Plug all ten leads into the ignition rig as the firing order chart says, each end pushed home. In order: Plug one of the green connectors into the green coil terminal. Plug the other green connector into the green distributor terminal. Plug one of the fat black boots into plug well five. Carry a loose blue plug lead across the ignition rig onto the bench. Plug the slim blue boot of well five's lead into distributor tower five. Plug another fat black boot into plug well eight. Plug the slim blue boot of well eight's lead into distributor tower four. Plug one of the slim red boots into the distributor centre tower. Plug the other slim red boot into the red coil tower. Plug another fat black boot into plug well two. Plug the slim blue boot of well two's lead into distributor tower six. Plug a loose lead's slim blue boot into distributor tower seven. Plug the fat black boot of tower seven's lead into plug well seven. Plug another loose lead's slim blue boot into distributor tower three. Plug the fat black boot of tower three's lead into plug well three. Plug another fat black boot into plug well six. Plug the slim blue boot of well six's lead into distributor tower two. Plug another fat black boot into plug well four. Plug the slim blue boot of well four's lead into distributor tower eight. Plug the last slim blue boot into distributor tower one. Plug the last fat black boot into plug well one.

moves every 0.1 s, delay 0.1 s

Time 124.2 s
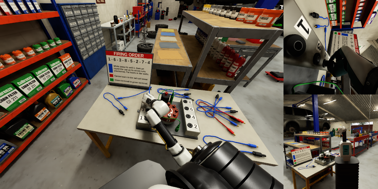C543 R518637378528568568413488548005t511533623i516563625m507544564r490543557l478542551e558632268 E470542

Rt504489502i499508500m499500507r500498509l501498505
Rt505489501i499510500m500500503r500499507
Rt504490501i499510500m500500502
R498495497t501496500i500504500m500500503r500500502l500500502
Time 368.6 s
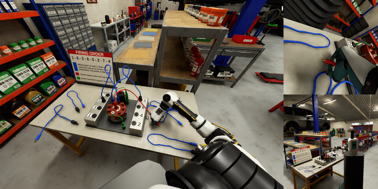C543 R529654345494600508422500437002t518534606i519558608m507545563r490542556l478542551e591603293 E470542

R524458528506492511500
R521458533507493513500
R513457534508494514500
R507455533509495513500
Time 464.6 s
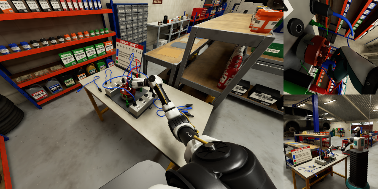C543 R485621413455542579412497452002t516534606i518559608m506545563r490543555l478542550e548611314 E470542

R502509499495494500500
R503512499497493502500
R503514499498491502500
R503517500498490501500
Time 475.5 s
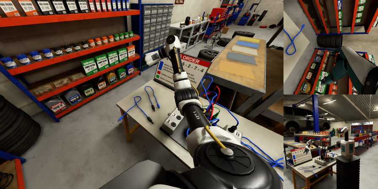C543 R510584411458572556418498443071t515488623i516605624m506543575r490541566l478539560e555583330 E470542

hold
hold
hold
hold
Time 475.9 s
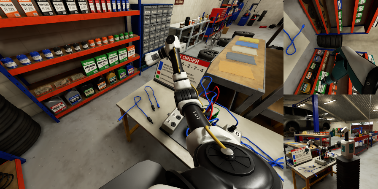C543 R509584411458572556418497442071t515488623i516605624m506543575r490541566l478539560e553583330 E470542

hold
hold
hold
hold
hold
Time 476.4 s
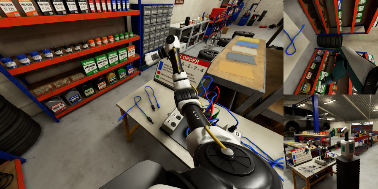C543 R509584411458572556418497442071t515488623i516605624m506543575r490541566l478539560e554583330 E470542

hold
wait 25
R502500495497502499500t500516502i500484502
R504505492493504497500t500518502i500482502
R507517489489506496500t500516501i500484501
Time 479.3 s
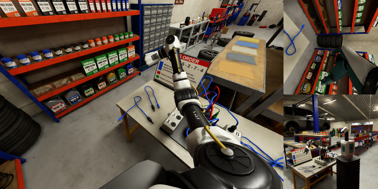C543 R510585410460574555417497444059t515495624i516597625m506543575r490541566l478539560e554584330 E470542

R509529487486507495500t500511500i500489500
R511536486484508494500t500512500i500489500
R511535486484508493500t500514500i500488500
R510535486483508493500t500506500i500497500
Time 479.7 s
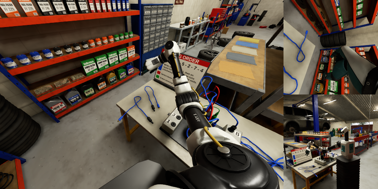C543 R514597405471586542412492454034t515512625i516580626m506543575r490541566l478539560e556589327 E470542

R510536485483509494500t501519497i501483497m500500497r500500498l501500498
R510539484484510494500t500502500i500497500m500501500r500499500l501500500
R510541483485510495500t500502500i500496500
R510541483485510494500t499494501i499505501m500500501r500500501l500500501
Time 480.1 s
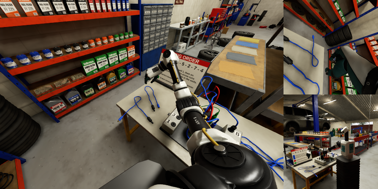C543 R519614399482596524406491468016t516525624i516569625m506544573r490540565l479539559e558594323 E470542

R511538484484509494500
R511532486484507492500
R510526488484505492500
R508526488484503491500
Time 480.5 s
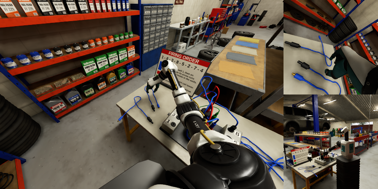C543 R524630393493600503402494481022t515520624i515573625m506544574r490540566l479539559e556597322 E470542

R507527487484501491500
R504526489489500494500
R502521492494500496500
R500512495498500498500
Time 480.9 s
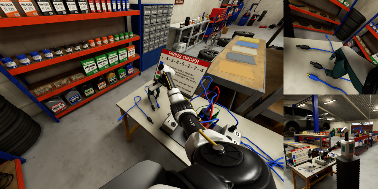C543 R527641388502599484401499484022t515520624i515573625m506543574r490540566l479539560e550597324 E470542

R500503497
hold
hold
R500504495499499500500
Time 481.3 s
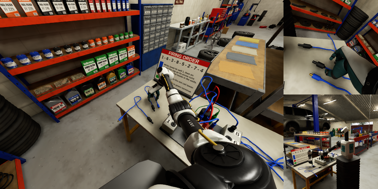C543 R527643387503598483401500483022t515520624i515573625m506543574r490540566l479539560e549597324 E470542

R500511491498498500500
R500517489498498499500
R501518489498499499500
R502519489
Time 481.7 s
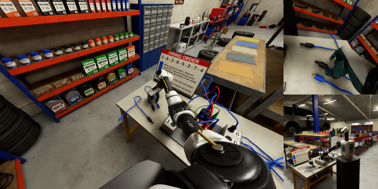C543 R527650384504598480402500481022t515520624i515573625m506543574r490540566l479539560e549599323 E470542

R502519491
R501516493500499500500
R500512495
R499505497
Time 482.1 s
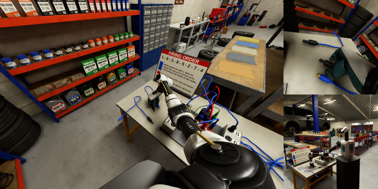C543 R528657382504598479402500481022t515520624i515573625m506543574r490540566l479539560e548601321 E470542

hold
hold
Rt500506500i500495500
hold
Ri500495500
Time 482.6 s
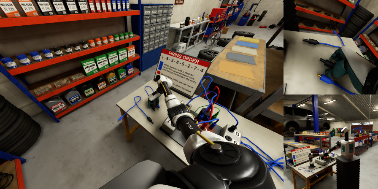C543 R527658382504598479402500480019t515523624i515571625m506543574r490540566l479539560e548601321 E470542

Rt500505500i500495500
Rt500504500i500495500
Rt500504500i500495500
Rt500504500i500495500
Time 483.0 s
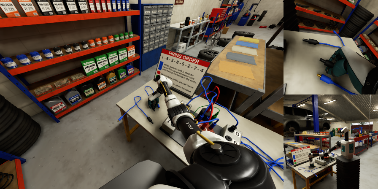C543 R527658382504598479402500480010t515529625i515565626m506543574r490540566l479539560e548601321 E470542

Rt501507498i501493498
Rt502523492i504477491m500500498r500500498l500500498
Rt505538481i508463480m500500497r500500497
Rt505542477i508460476m500500497l501500497
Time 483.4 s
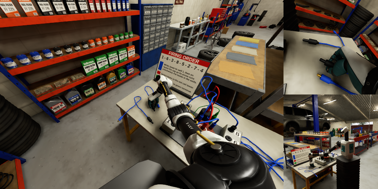C543 R527658382504598479402500480006t515531624i516562625m507544572r490540564l479539558e548601321 E470542

Ri508460476m500500497r500500497
Rm500500497r500500497l501501498
Rt506539479i509458475m500500497l500500498
Rm500500497r500500497l500500498
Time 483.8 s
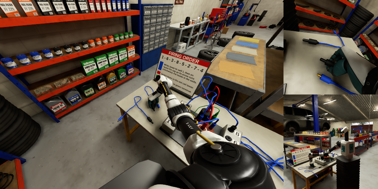C543 R527658382504598479402500480005t515534623i515564625m507544568r490540561l479540555e548601321 E470542

hold
Rm500500497r500501497l500501498
R500498498
Rm500500497l500501498
Rm500501498r499501498l500501498
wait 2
Rt502521492i504476491
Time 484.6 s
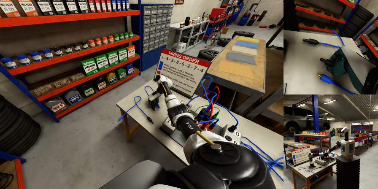C543 R528658381504598479402500480005t515534623i515564625m507545563r490542556l478541551e548601321 E470542

Rt500499500i500499500m500499500r501500501l500500501
Rt500498500i500502500
Rt500497500i500504500
Rt500493500i500507500m500500502r500499502l501499502
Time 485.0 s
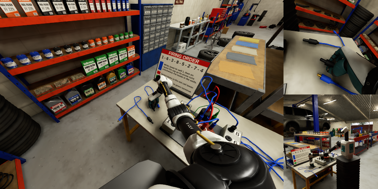C543 R528658381504598479402500480009t515530624i515566625m507544563r491542557l478541552e548601321 E470542

Rt500492501i500507500m500500506r499500504l501498503
Rt500494501i500503500m500499507r499499503l500499502
Ri500499500m499499507l501498503
Rt501500500m499500505r500500504l501498503
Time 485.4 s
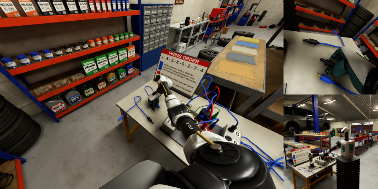C543 R528658382504598479402500480019t514523624i515571625m507543570r490540561l479540555e548601321 E470542

Rm500500502
Rm500501502l500500502
R499497498r500500502
Rt500505500i500494500r500500502l500501502
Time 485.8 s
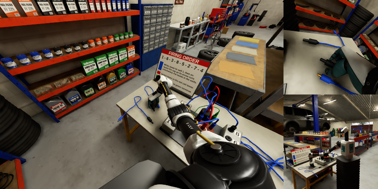C543 R527658382504598479402500480018t515524624i515570626m506543573r490541564l479538558e548601321 E470542

R500497498
Ri500494500m500500501
Rt499504500i500494500
Rt500504500i501494500
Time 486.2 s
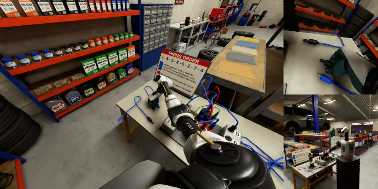C543 R528658381504598479402500480010t515528624i515564626m506543574r490541566l479539560e548601321 E470542

Rt500499500i500498500
Rt502516495i503483494m500500498r500500499l500500499
Rt504532486i506468484m500500497r500500497l500500497
Rt506544477i509459475m500500497
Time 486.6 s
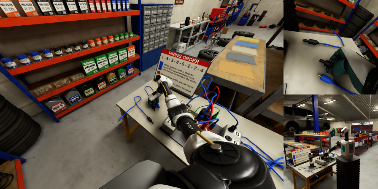C543 R528658381504598479402500480007t515529624i516561625m506543573r490541565l479539558e548601321 E470542

Rm500500497r500500497
Ri509460475m500500497r500500497l501501497
Ri509459475m500500497
Rm500500497r500500497
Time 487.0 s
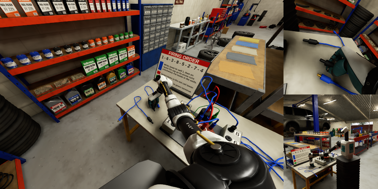C543 R528658381504598479402500480006t515532624i515562625m506544569r490541561l479540555e548601321 E470542

Rm500500497r500500497l500500498
hold
Rm500500497r500501497l500500498
hold
hold
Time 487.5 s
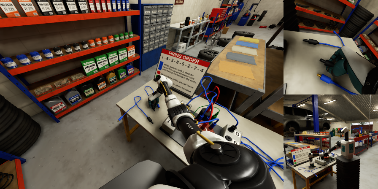C543 R528658381504598479402500480006t515532624i515562625m507544565r490541557l479540552e548601321 E470542

R501487500501502498500m500501498r499501499l500501499
R502476501502504495500
R505472502504506491500
R508477503505509488500
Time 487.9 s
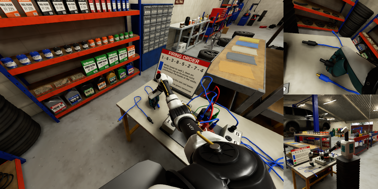C543 R529651382510598481401507485006t515532623i515562625m507545563r490542556l478541551e551603319 E470542

R509482503507511486500
R508487503508512486500
R508489503508512486500
R509490503509512487500
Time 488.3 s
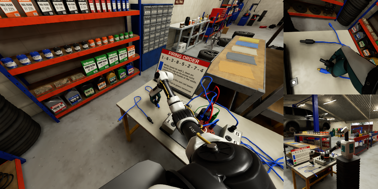C543 R533645385527596488404527503006t515532623i515562625m507545563r490542556l478541551e554606316 E470542

R509491502509512488500
R510491501510512488500
R511490501510512487500
R512489500510512487500
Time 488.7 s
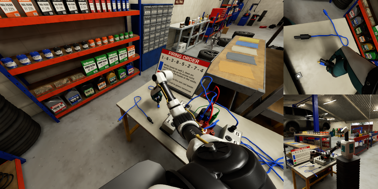C543 R538642386541591494412542524006t515532623i515562625m507545563r490542556l478541551e555610312 E470542

R513488499510512487500
R515488499510511487500
R516489498510511487500
R516489497509512487500
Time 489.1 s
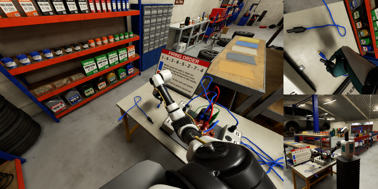C543 R545638386557582498426552544006t515532623i515562625m507545563r490542556l478541551e555613309 E470542

R516489497510512487500
R517489497510512487500
R518489496510512487500
R517489496510512488500
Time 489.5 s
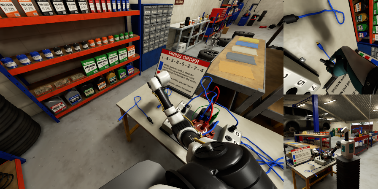C543 R553634385570571497445556562006t515532623i516562625m507545563r490542556l478541551e553616306 E470542

R517490496511511488500
R518491496512511487500
R518491495512511487500
R517491495512510488500
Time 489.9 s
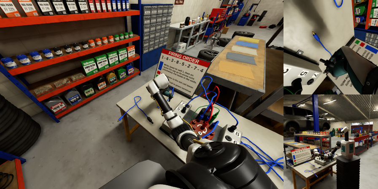C543 R560630384581559495466553578006t515532623i516562625m507545563r490542556l478541551e553619302 E470542

R518491495512510488500
R518492494512510487500
R518492493512511487500
R518492493512511488500
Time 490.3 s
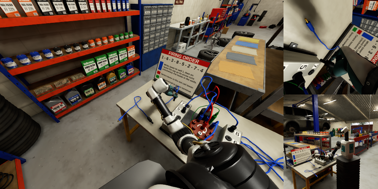C543 R568627382589545491487543589006t514532623i516562625m507545563r490542556l478541551e554622298 E470542

R519491492512511488500
R519492491512511488500
R518492490511511488500
R518493490511512488500
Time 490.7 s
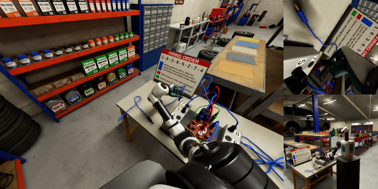C543 R576624378593533483507528596006t514532623i516562625m507545563r490542556l478541551e556623295 E470542

R519494489512512488500t507540479i509457474r500501499l500501500
R519497489513511489500
R520502487513510489500
R521506487512510489500
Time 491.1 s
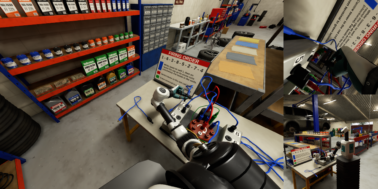C543 R584623374594522473525509596006t514532623i516562625m507545563r490543556l478542551e560624292 E470542

R519512489509507491500
R514514492505504495500
R507510495502502498500
R502502498501501499500
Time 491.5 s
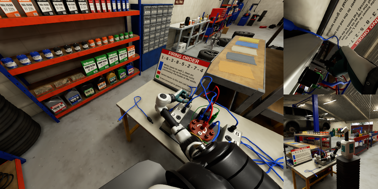C543 R590628370593516468533499594006t514532623i516562625m507545563r490543556l478542551e562624289 E470542

Rt508540479
hold
hold
hold
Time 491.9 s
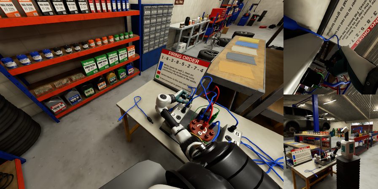C543 R590628370593516468533498594006t515532623i516562625m507545563r490543556l478542551e562624289 E470542

hold
R500499500
hold
hold
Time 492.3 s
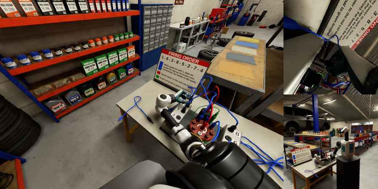C543 R590628371593516468533498594006t515532623i516562625m507545563r490543556l478542551e562624289 E470542

hold
hold
hold
hold
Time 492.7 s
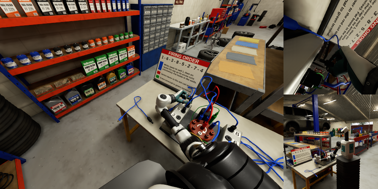C543 R590628371593516468533498594006t515532623i516562625m507545563r490543556l478542551e562624289 E470542

R499498499
R498500499502500499500
R497504499504500497500
R497507499505500496500
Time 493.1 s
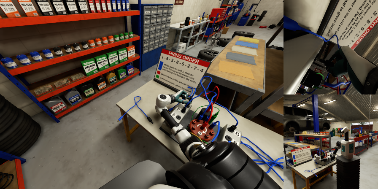C543 R590629371594515468533496594006t515532623i516562625m507545563r490543556l478542551e561624289 E470542

R498506499
R500498500500500500500
hold
hold
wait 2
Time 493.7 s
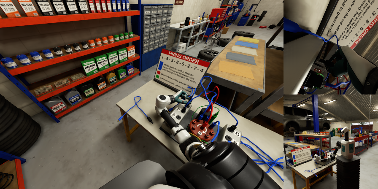C543 R590629371594515468533495594006t515532624i516562625m507545563r490543556l478542551e561624289 E470542

hold
hold
Rt509540479
hold
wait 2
